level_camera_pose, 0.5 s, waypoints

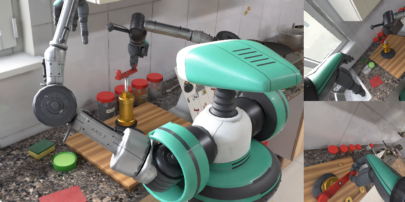R -53 593 1430, -4 100 -3, 8 3 100, 10, tips 15 34 124, 23 57 125, 6 61 125, -10 43 56, -22 42 51. L -194 339 1028, 1 100 1, 48 0 -88, 96, tips 15 12 123, 21 -106 124, 4 -106 125, -13 -107 122, -28 -104 102. Base. Camera 972, 2 47 88, 100 -4 0
R487648608496600497508503600010t500500500i500500500m500500500r500500500l500500500 L452585507501600501548500412096t500500500i500500500m500500500r500500500l500500500 B500500500

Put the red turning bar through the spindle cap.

R487650608496600497506503600000t501515495i499494498m499490496
